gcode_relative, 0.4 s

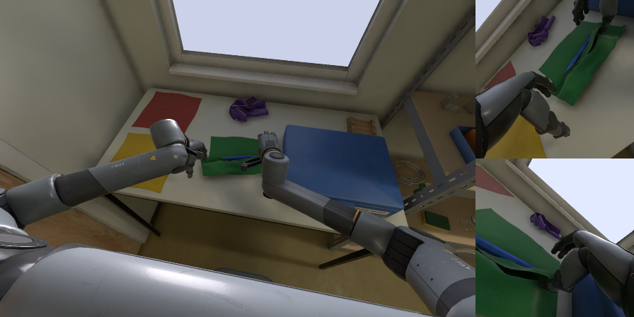R 602 -2 835, 35 5 -94, 93 13 35, 58, tips 17 10 124, 27 84 125, 6 84 125, -16 84 121. L 473 225 863, -24 3 -97, -96 13 25, 76, tips 17 -1 124, 28 -93 125, 6 -93 124, -17 -93 121. Base. Head 10 56. Camera 120 12 1476, 55 10 -83, 17 -99 0

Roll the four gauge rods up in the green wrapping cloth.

T1 G91 G1 X9.8 Y0.2 Z1.7
T2 G91 G1 X0.0 Y0.0 Z0.0 A0.0 B0.0 C0.0 S75.6
